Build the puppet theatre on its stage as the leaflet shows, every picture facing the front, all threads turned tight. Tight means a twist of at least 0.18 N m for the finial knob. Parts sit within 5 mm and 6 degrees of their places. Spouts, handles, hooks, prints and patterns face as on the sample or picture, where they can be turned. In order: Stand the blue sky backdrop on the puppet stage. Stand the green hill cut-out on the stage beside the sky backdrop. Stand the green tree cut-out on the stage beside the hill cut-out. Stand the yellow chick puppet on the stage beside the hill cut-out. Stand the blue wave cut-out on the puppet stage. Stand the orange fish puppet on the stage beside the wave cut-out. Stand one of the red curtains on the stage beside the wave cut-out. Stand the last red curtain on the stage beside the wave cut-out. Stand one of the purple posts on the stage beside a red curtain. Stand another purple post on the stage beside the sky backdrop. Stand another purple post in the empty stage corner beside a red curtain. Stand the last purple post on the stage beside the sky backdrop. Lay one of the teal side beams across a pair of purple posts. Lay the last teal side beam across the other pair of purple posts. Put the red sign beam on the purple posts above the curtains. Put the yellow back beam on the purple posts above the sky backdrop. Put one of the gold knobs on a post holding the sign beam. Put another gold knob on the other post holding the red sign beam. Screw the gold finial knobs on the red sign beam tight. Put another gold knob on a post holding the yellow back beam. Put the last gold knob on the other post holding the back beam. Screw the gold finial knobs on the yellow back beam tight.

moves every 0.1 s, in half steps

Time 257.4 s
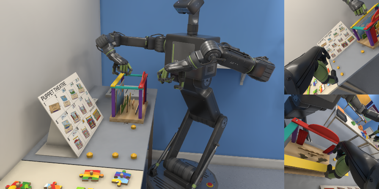C519 R473594603502600497591497459027t517518607i516576608m506544571r490541562l478539556e453552686 L531578502475597506593526476026t516482607i516424608m506457574r490460566l479461559e627559518

R549500423501566501500m500499504r500500502l500500502 L614500480501476499500
R550500422500568500500r500500502 L612500482500476500500
R550498422500568500500r500500502e498472466 L611498483500476500500
R549498423499568501500r500500502l501500502 L608496483500476500500
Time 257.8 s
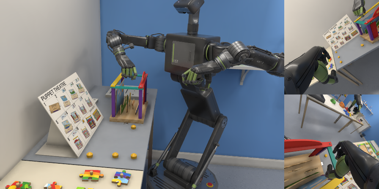C519 R484594586501600498559498420026t516518606i517576608m506543574r490541564l478539558e453548680 L556577497473596501596527494026t516482607i516424608m506457574r490460566l479461559e651556528

R546500426499566501500r500500502 L593498486501478499500
R547502429500564500500 L576500490501484499500
R544500429500562500500 L555498492500488500500
R544500429500562500500 L537498495500492500500
